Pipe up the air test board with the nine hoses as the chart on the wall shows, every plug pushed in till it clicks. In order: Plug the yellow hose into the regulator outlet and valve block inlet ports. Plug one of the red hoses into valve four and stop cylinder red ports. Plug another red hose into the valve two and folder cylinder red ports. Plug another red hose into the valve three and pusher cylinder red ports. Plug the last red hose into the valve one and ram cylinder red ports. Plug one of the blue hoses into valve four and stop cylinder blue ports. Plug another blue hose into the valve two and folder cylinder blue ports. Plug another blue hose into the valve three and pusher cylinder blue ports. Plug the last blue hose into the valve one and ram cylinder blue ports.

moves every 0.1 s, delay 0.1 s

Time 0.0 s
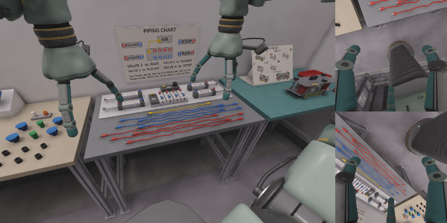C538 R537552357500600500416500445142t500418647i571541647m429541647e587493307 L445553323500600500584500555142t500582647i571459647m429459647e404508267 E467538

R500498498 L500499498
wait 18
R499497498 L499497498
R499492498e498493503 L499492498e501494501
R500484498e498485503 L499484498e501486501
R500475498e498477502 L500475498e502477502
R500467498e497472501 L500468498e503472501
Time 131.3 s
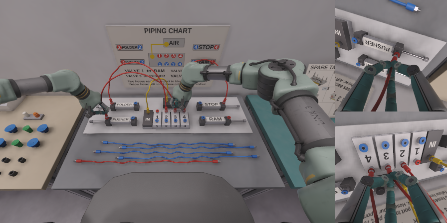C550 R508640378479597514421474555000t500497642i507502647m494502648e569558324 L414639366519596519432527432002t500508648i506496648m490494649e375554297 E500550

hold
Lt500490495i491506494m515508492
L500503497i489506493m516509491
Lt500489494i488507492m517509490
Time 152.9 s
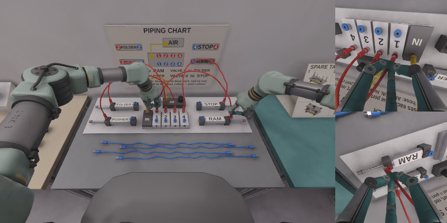C550 R580640365481596519432473568000t500498645i507504648m493504647e619558294 L480639378522596516421527444000t500504643i507498647m494497647e417561323 E500550

hold
hold
hold
R499496499
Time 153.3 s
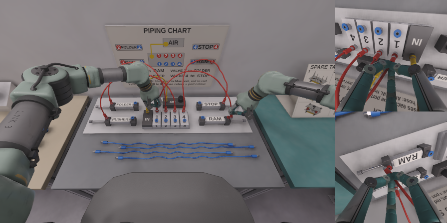C550 R580640365481596519432473568000t500498645i507504648m493504647e619558294 L480639378522596515421527444000t500504643i507498647m494497647e417561323 E500550

R499493499
R499489498500500502500
R500486498501500506500
R501484497502501512500
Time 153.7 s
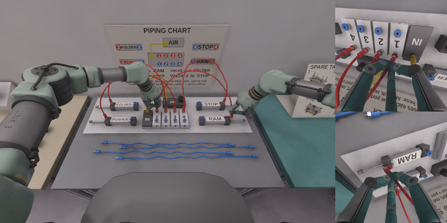C550 R580638365479596519432472568000t500498645i507504648m493504647e620558293 L480639377522596515421527444000t500504643i507498647m494497647e417561322 E500550

R503485495503501517500
R504488494504502518500
R504491494504501518500
R503495494503501515500
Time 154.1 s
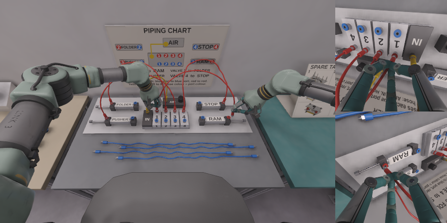C550 R581634364462589523440457568000t500498645i507504648m493504647e624560286 L480639378522596516421527444000t500504643i507498647m494497647e417561323 E500550

R502496496503501511500
R501498497502501507500
hold
hold
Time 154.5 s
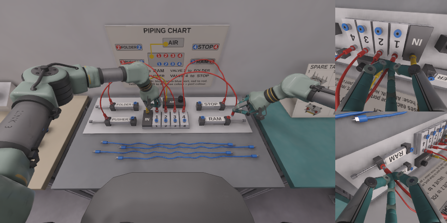C550 R581633363452584525446449567000t500498645i507504648m493504647e626562283 L480639378522596515421527444000t500504643i507498647m494497647e417561323 E500550

hold
hold
R499503501501500500500
R498508503502500500500
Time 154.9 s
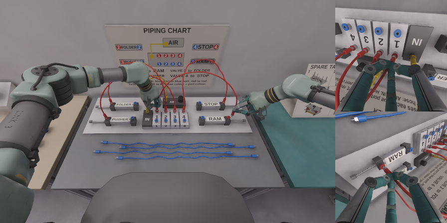C550 R581633363452584525446449567000t500498645i507504648m493504647e626562283 L480639378522596515421527444000t500504643i507498647m494497647e417561323 E500550

R497510503503500500500
R497508503504501500500
R498505502
R498504501
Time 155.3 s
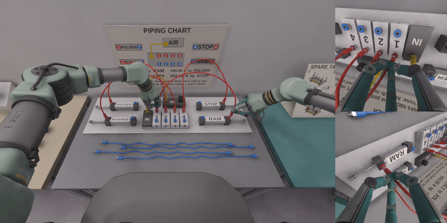C550 R581637364452583529446447565000t500498645i507504648m493504647e626565283 L480639378522596515421527444000t500504643i507498647m494497647e417561323 E500550

R498503501
R498503501
R498502502
R498502502
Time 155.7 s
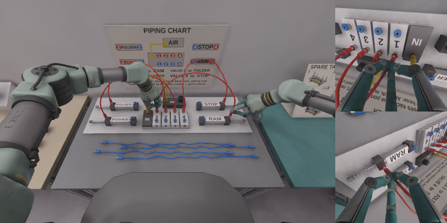C550 R581638365452583529446446565000t500498645i507504648m493504647e625565283 L480639378522596515421527444000t500504643i507498647m494497647e417561323 E500550

R498503501
R498503500500500498500
R498503498498499493500
R497502498496499488500
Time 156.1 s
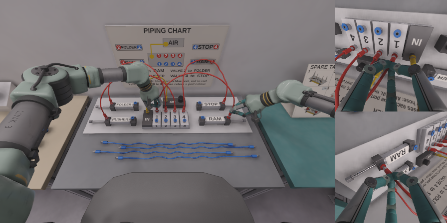C550 R580639366454584529446447565000t500498645i507504648m493505647e625566285 L480639378522596515421527444000t500504643i507498647m494497647e417561323 E500550

R496501498494498483500
R495501498493499481500e485483524
R496502498493499480500
R497502498493499481500
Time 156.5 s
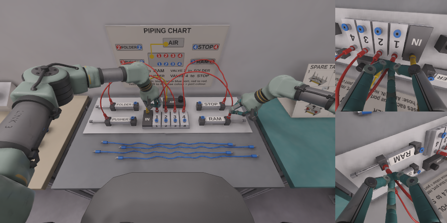C550 R580639366467592524437460567000t500498645i507504648m493505647e623562289 L480639378522596515421527444000t500504643i507498647m494497647e417561323 E500550

R499503498495499486500
hold
hold
R501503497
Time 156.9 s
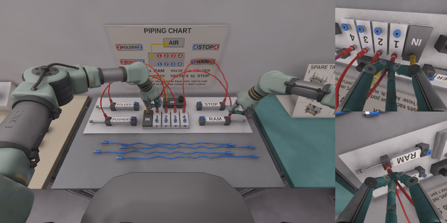C550 R580639366480596519432472568000t500498645i507505648m493505647e619558294 L480639378522596515421527444000t500504643i507498647m494497647e418561323 E500550

hold
hold
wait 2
R501505497
R501506498
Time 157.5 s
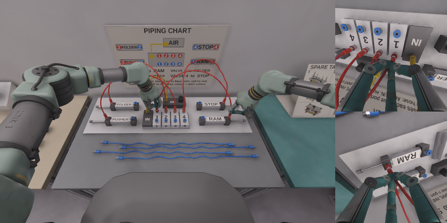C550 R580639366480596519432473568000t500498645i507505648m493505647e619558294 L480639378522596515421526444000t500504643i507498647m494497647e418561323 E500550

R501508498 L498503499
R501510498 L499505499
R501512497 L499507499
R502514496 L499509498
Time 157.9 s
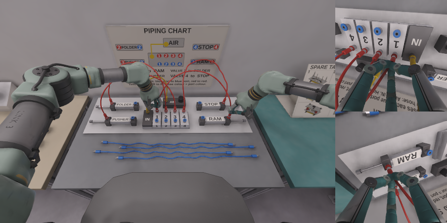C550 R580640366480596520432472568000t500499645i507505648m493505647e619559295 L480640378522596515421526444000t500504643i507498647m494497647e418562323 E500550

R502516496t500523483i466479469m533480470 L498512498
R502518496t500520487i470481475m529482476 L498513499t500481486i466517469m534519467
R502518496t500516490i474484480m525484481 L498516499t500484490i470515475m530517474
Rt500511493i479486485m520486485 L498518499t500488493i474513480m527515479
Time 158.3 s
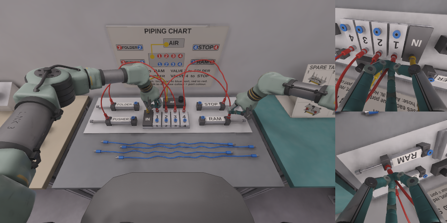C550 R580641368480596521432471567000t500500644i507506648m493507647e619560296 L481640379522596516421527444000t500504643i507498647m494497647e419563324 E500550

Rt500507497i484488490m516489490 L498518499t500487492i473514479m528516478
Rt500502499i489491494m510491494 Lt500486491i472514477m529516476
Rt500501500i490491495m509492495 Lt500487492i473514478m528516477
Rt500501500i489491494m510491494 Lt500486491i472515477m529517476
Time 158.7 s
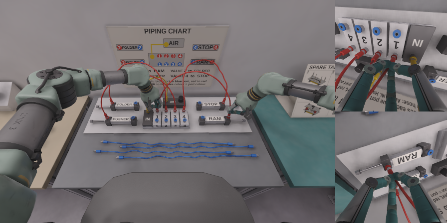C550 R580641368480596521432471567000t500501644i507507648m492508648e619560296 L481642380522596516422528444000t500503643i507497647m494496647e419564324 E500550

Rt500502499i488490492m512490493 Li471515477m530517475
Rt500503499i487489492 Lt500485490i470516475m531518474
Rt500504498i486488491m514489491 Lt500484489i469516474m531518472
R502516496t500504498i484488490m515488491 Li468516473m532519471
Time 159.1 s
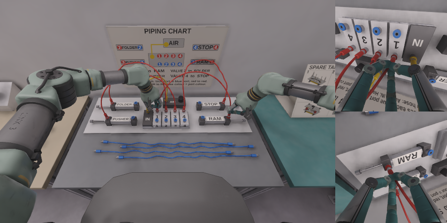C550 R580641368480596521432471567000t500501644i508508648m492508648e619560296 L481642380523596516422528444000t500503643i508497647m494496647e419564324 E500550

R502513496t500505498i483487490m516487490 L498511497t500483488i468517472m533519470
R501507496t500505497i482486489m517487489 L498506497i467517471m534519469
R500502496t500506496i481486487m519486488 L499501497t500482487i466518469m534520468
R500499496t500507496i480485486m520485487 L499496497t500481486i466518468m535520466
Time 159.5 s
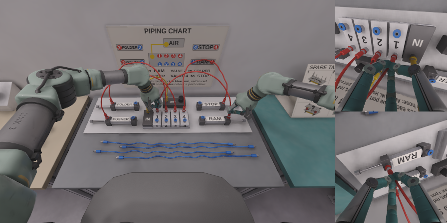C550 R580641367480596520432472568000t500502644i508508648m492508648e619560296 L481641379522596516422527444000t500503642i507497647m494496647e419564324 E500550

R500498496t500505497i482487488m518487489 L500495497t500483488i468517471m533519470
Rt500497500i492493493m509493493 Li467517470m533520469
Rt500487502i502499497m498499497 Lt500482487i466518469m534520467
Rt500484503i506502499m494502499 Lt500481487i466518468
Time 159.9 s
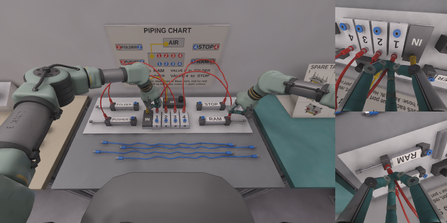C550 R580640366481596519432473568000t500498643i509505647m491506647e619558294 L480640377521597515421526444000t500503642i507498647m494496647e418562322 E500550

Rt500483504i506503499m494503499 Lt500483488i468517471m532519470
Rt500492501i505503500m495503500 Lt500481486i465518467m535521466
Rt500498500i502501500m498501500
Rt500501500m500500501
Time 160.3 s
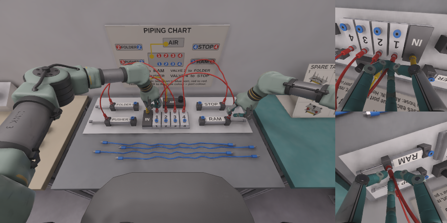C550 R580641365481596518432474568018t500483647i514508646m485508646e618558294 L480640377521597515421526444000t500503642i507498647m494496647e418562322 E500550

R497497501
R494495504
R493494506t500505500i496498500m505497500
hold
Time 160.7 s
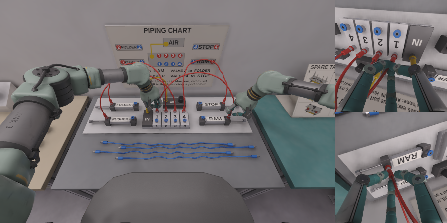C550 R579640366481596518431474568017t500484647i514508647m486508647e618558294 L480640377521597515421526444000t500503642i507498647m494496647e418562322 E500550

Rt500505500i496498500m505497500
R498499499t500505500i495497500m505497500 Lt500486491i470515475m530518474
R498499499t500506500m505497500 Lt500491495i477512483m524514482
Rt500507499i495497500m506496499 Lt500494497i480510486m521512485
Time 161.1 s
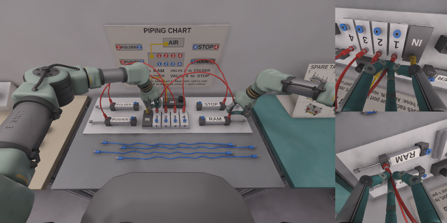C550 R578639367481596518432474568005t500489648i509505647m491506648e617558296 L480640377521597515421526444000t500503642i508498647m494496647e418562322 E500550

Rt500508499i495497500m503498499 Lt500491495i476512483m524514482
Rt500504498i494497499 Lt500488492i473513479m527516477
Rt500506497i497498498m505496497 Lt500490494i476512482m524514481
Rt500517491i483490489m520488488 Lt500491495i477511484m523514483
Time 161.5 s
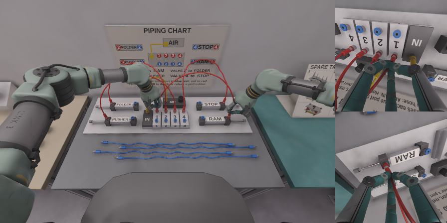C550 R578639367481596518432474568004t500490649i507505648m490506649e617558296 L480640377521597515421526444000t500503643i508498647m494496647e418562322 E500550

Rt500527484i472483476m532481475 Lt500494497i481509488m519511487
Rt500534476i464479465m539477463 Lt500493496i479510486m521512485
Lt500490494i476512482m525514481
Rt500529481i469483473m535479470 Lt500487492i473513478m528516477
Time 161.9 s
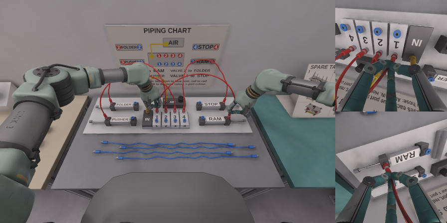C550 R578639367481597518431474568000t500492648i505502646m491506648e617558296 L480640377521597515421526444000t500503643i508498647m494496647e418562322 E500550

Rt500525484i474486479m531481476 Lt500485490i470515475m531518473
R499501499t500521488i479488484m526484482 Lt500483488i467517471m533519469
R499501498t500517490i483491488m521486486 Lt500480486i465518467m535521465
R501502496t500513494i488494493m516489491 Lt500481486
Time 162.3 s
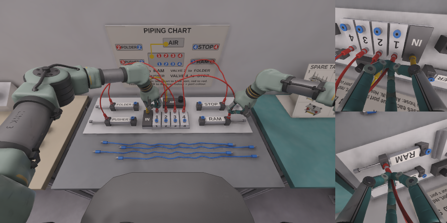C550 R578639367481597518432474568001t500492648i506503647m491506648e617558296 L480640377521597515421526444000t500503642i508498647m494496647e418562322 E500550

R503502494t500509496i492496496m512492494
R504503493t500510495i492496495
R504503493i490495494m514491492
Rt500512494i489494493m515490491
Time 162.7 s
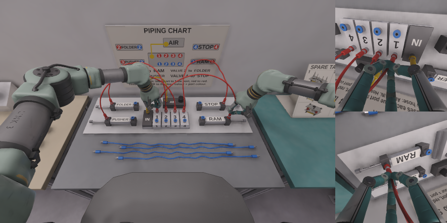C550 R579639366481596519432473568002t500492648i507503647m491507649e618558295 L480640377521597515421526444000t500502642i508498647m494496647e418562322 E500550

Ri488494493m516489491
Rt500513493i487493492m517489490
Rt500514493i486493491m518488489
Rt500515492i485492490m519487488
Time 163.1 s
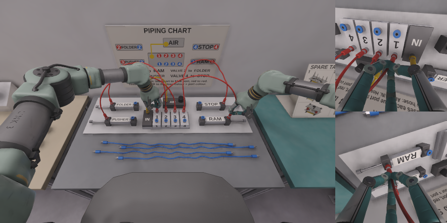C550 R580639366481596519432473568001t500492648i506503647m491507649e619558294 L480640377521597515421526444000t500502642i508498647m494496647e418562323 E500550

Rt500516491i484491489m521487487
Ri483491488m522486486
R500503498t500517490i482490487m522486485
R500504498t500518490i481490487m523485485
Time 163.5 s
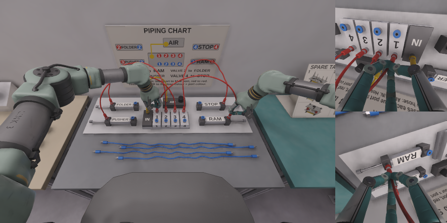C550 R580639366481596519432473568001t500492648i506503647m491507648e619558294 L480640377521597515421526444000t500502642i508498647m494496647e418562322 E500550

R500506497t500519489i480489486m524484484
R500508497i479489485m525484483
R500510497t500520488i478488484m526483482
R501512497t500521487i477488483m527483480
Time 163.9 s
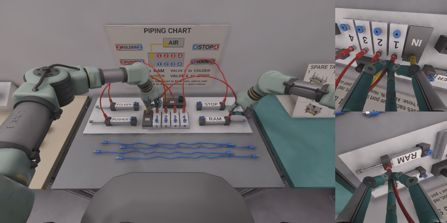C550 R580640366481596519432473568001t500492648i506503647m491507648e619559294 L480640377521597515421526444000t500502642i508498647m494496647e418562323 E500550

R501514496t500522487i476487482m528482480
R501516496t500520488i478488483m527483481
R501517496t500516491i483490488m522486486
R501514497t500512493i487493492m517488490
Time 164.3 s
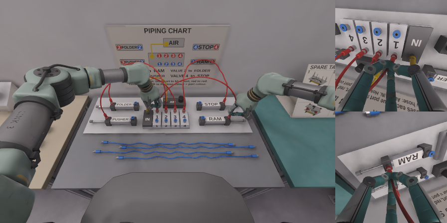C550 R580642366481596519432473568001t500493648i506503647m491507648e619560295 L480640378521597515421526444000t500502642i508498647m494496647e418562323 E500550

Rt500508496i492496496m512491494
hold
hold
Rt500509495i490495494m514490493
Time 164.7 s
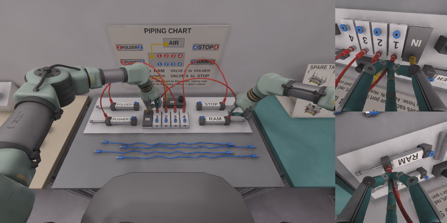C550 R580642367480596520432472568002t500493647i507503647m491507648e619560295 L480640378521597515421526444000t500502642i508498647m494496647e419562324 E500550

Rt500510495i489494494m515490492 Lt500485490i468516472m532519471
Rt500511495i488494493m516489492 Lt500490494i474513480m526516479
Rt500512494i487493492m517488491 Lt500496498i481509488m519512487
Rt500513494i486492492m518488490
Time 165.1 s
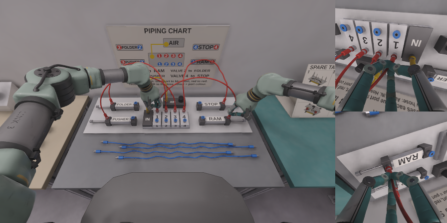C550 R580642367481596520432472568001t500493647i507503647m491507648e619560295 L480640378521597515421526444000t500503642i508498647m494496648e419562324 E500550

Rt500514493i485492491m519487489 Li481509487m519512486
Rt500514492i484491490m520486488
Rt500515492i483490489m521486487 Lt500494497
Rt500516491i482490488m522485486
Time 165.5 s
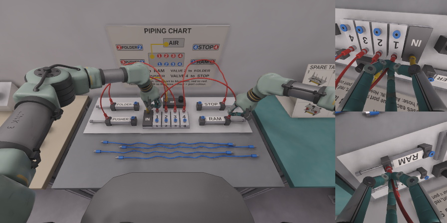C550 R580642367481596520432472568001t500493647i507503647m491507648e619560295 L480640378521597515421526444000t500503643i508498647m494496648e419562324 E500550

Rt500517491i481489487m523484485
Rt500517490i480489486m524484484
Rt500518489i479488485m525483483
R501511498t500519489i478488484m526483482
R501505498t500520488i477487483m527482481 L500503500
R500500499i476486482m528482480 L500505500
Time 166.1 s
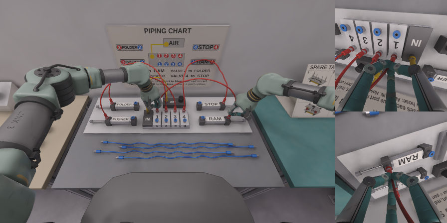C550 R580642366481596519432473568001t500493647i506503647m491507648e619560295 L480640378521597515421526444000t500503643i508498647m494496648e419562324 E500550

R500496499t500521487 L500502500
R500494499t500519489i479488485m526483483 L499499499t500493496i479509486m520512485
Rt500512492i486493490m518488488 L498498498t500498499i486505491m513508490
Rt500500497i498500497m505495495 Lt500506502i497499497m501501496
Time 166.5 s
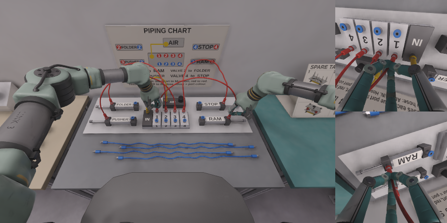C550 R580640366481596518432474568001t500492648i506502647m491507648e618559294 L480640378521597515421526444000t500503643i508498647m494496647e418562322 E500550

R499497498t500493499i506505500m497500498 Lt500512504i505495499m493497499
Rt500492499i507506500m496502499 Lt500512504i505494500m493496499
Rt500493500i507507500m496502499 L500498498t500507503i505493501m494496500
Rt500497500i504503500m497501500 Lt500502501i503496501m497498501
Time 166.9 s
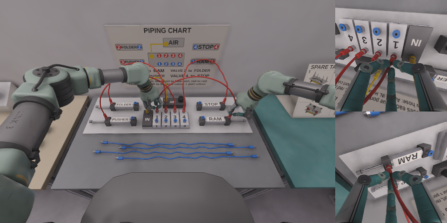C550 R580640365481596518432474568013t500485646i513507646m488508646e619559294 L480640377521597515421526444013t500515647i513493646m487493646e418562322 E500550

Ri501501500m499500500 Li501499500
Rt500498500i502501500m497501500 Lt500503500i502499500m498499500
R500498498 L497498498
R501498496 L495497497
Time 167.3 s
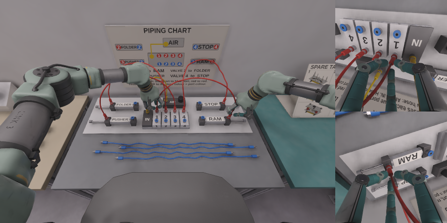C550 R580640365481596518432474568019t500483646i515509646m485508646e619559294 L480640377521597515421526444019t500517647i515491647m485491646e418562322 E500550

R504496493e502496498 L492496494i501500500
R507494490 L490494492
R512488486 L485489488
R516482481 L480483483e479485495
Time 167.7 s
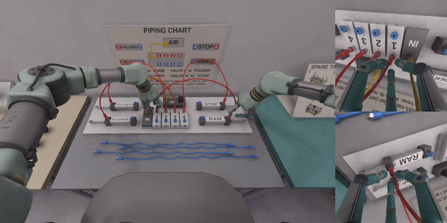C550 R582639363481596518432474568020t500482646i516509646m484509646e621557291 L477638375521597515421526444020t500518647i516491647m484491646e414560321 E500550

R518476472500498498500 L477477472499501501500
R517475465500495496500 L478475462499502503500
R512480463500490492500 L484480456498504507500
R506487465500486489500 L492487455497506510500
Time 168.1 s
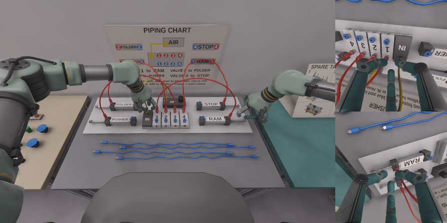C550 R587632355483597518429475566021t500482646i516509646m484509646e626554284 L471632367519597514420524445020t500518647i516491647m484491646e406554319 E500550

R501494467499483486500 L498494455495507512500
R499497469499482485500 L500497456495508513500
R499499469499481485500 L499499456495508513500
R499498469500481485500 L498499456496508513500
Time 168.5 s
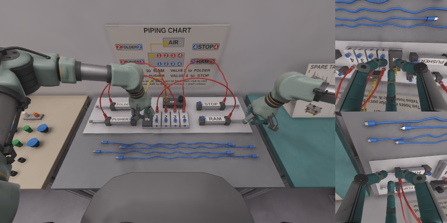C550 R589630343496599515413489549021t500482646i516509646m484509646e630551278 L470630351505599508413509452020t500518647i516491647m484491646e406546319 E500550

R500498470500481485500 L496499457496508513500
R500498471500481485500 L493499459495508514500
R500499473499481485500 L491499465495508514500
R500499475499481485500 L489499471495508514500
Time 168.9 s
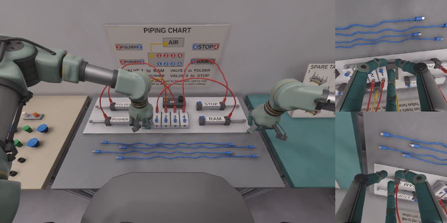C550 R589630335508598516405502531021t500482646i516509646m484509646e631551277 L468630339493600505409495459020t500518647i516491647m484491646e410542320 E500550

R500499475499481485500 L489499476496508513500
R500499476500481485500 L488499478496508513500
R500499475500481485500e498498504 L488499479496508513500e514495504
R500499476500481485500 L487500479496507513500e521493504
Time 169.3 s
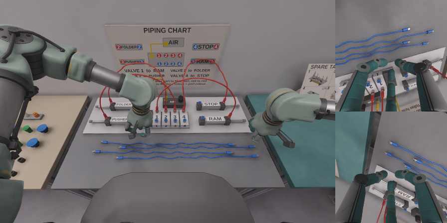C550 R590630327521596518402519510021t500482646i516509646m484509646e631551276 L464630331478598501407480468020t500518647i516491647m484491646e416538322 E500550

R500500478500481485500 L488501479496507513500
R500502482500482485500 L488503479496508514500
R501506488500482485500 L488506480496508514500
R501511494500482485500 L488511480496508513500
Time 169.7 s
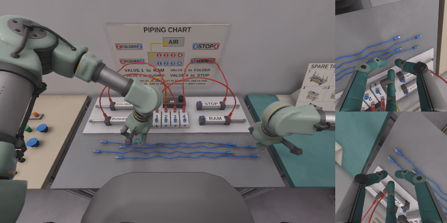C550 R591630320532592524407536489021t500482646i516509646m484509646e631550277 L460630324464593499409464477020t500518647i516491647m484491646e423535323 E500550

R501517496499481485500 L488517481496508513500
R500521497500481485500 L488522482496508513500
R500524495500481485500e490527512 L488525485496508513500
R500526493500481485500e491532509 L488526488496507513500e523533506
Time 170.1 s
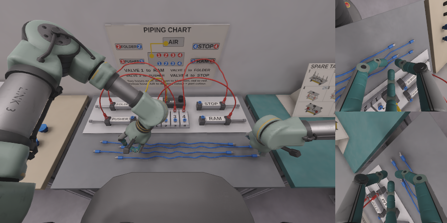C550 R592637319542584533421552467021t500482646i516509646m484509646e627556283 L455637318448585499415448489020t500518647i516491647m484491646e434540325 E500550

R501527490500481485500e493534504 L489527492496508513500e516540504
R500527486500482485500e494535501 L490527494496507513500e512545503
R500526481500484488500e496536494 L492527497497507511500e508546499
R499525478500488491500e498534490 L495526498498505508500e504543498
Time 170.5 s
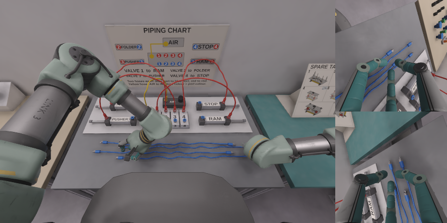C550 R592646317547578541437563454021t500482646i516509646m484509646e625565284 L452645316437578500422437497020t500518647i516491647m484491646e438550326 E500550

R499522477500493495500e499528490 L497524498e499537496
R499518478 L498519498e497528497
R499511485 L498511499500500501500e497517498
hold
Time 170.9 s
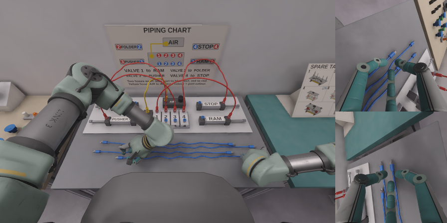C550 R593653309549575545445566449021t500482646i516509646m484509646e625576280 L451653316433574501426433501020t500518647i516491647m484491646e439563326 E500550

L499501499500500500500
hold
hold
hold
R499498501500503499500
